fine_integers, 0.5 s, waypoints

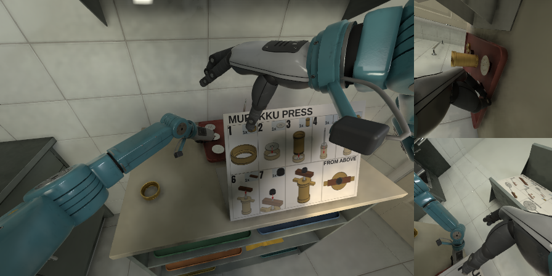R 424 -97 330, 49 21 -85, 63 58 51, 96, tips 15 -12 123, 21 106 124, 4 106 125. L 678 -85 19, 58 0 -82, -2 100 0, 0, tips 16 -40 124, 18 -53 125, 6 -44 66. Base. Head -10 40. Camera 183 -15 456, 75 -13 -64, -17 -98 0
42443,-9720,33034,11495,24550,5802,9600,1503,-1203,12307,2121,10568,12423,405,10636,12531,67755,-8469,1912,-215,25275,0,0,1615,-3985,12368,1771,-5272,12525,630,-4372,6588,0,0,0,-1748,6987

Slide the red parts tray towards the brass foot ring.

42460,-9710,33023,11495,24553,5800,9600,1500,-1198,12309,2123,10560,12426,403,10630,12534,67694,-4186,1819,-215,25295,30,0,1732,-5713,11622,1987,-3347,11615,631,-4476,6296,0,0,0,-1743,6988
